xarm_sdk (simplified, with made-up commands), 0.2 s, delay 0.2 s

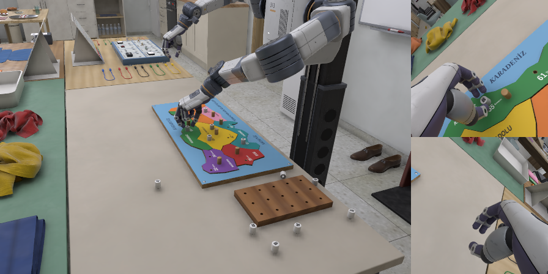R 399 -479 169, 0 0 -100, 100 0 0, 23, tips 15 28 124, 24 66 125, 6 66 125, -10 40 66, -21 40 59. L 492 37 44, 6 -8 -100, -98 20 -7, 19, tips 14 -30 124, 24 -64 125, 5 -64 125, -10 -42 57, -22 -41 52. Base. Camera 823 1079 549, -32 -83 -46, -94 35 1
right.set_servo_cartesian([399.1, -479.5, 168.8, -179.9, 0.1, 90.1])
right.set_gripper_position(202)
right.move_thumb(15.1, 28.0, 123.9)
right.move_index(24.3, 65.8, 124.8)
right.move_middle(6.4, 65.7, 124.9)
right.move_ring(-10.2, 40.1, 66.1)
right.move_little(-21.3, 39.6, 59.0)
left.set_servo_cartesian([491.5, 37.0, 44.2, -175.8, -3.8, -101.7])
left.set_gripper_position(169)
left.move_thumb(14.1, -30.0, 123.7)
left.move_index(23.7, -64.0, 124.6)
left.move_middle(5.4, -64.2, 125.0)
left.move_ring(-10.0, -41.9, 57.5)
left.move_little(-22.0, -40.9, 52.3)
base.move(0.0, 0.0, 0.0)

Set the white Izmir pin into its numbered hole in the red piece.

right.set_servo_cartesian([399.0, -479.5, 168.7, -179.9, 0.1, 90.1])
right.set_gripper_position(204)
right.move_thumb(15.2, 27.5, 124.0)
right.move_index(24.4, 65.9, 124.8)
right.move_middle(6.3, 66.5, 124.9)
right.move_ring(-10.3, 40.0, 66.1)
right.move_little(-21.0, 39.6, 59.1)
left.set_servo_cartesian([491.9, 40.3, 51.7, -175.8, -3.7, -101.7])
left.set_gripper_position(192)
left.move_thumb(15.4, -30.4, 123.2)
left.move_index(23.7, -65.8, 125.1)
left.move_middle(6.4, -64.2, 124.5)
left.move_ring(-10.0, -40.4, 65.5)
left.move_little(-21.0, -39.5, 59.1)
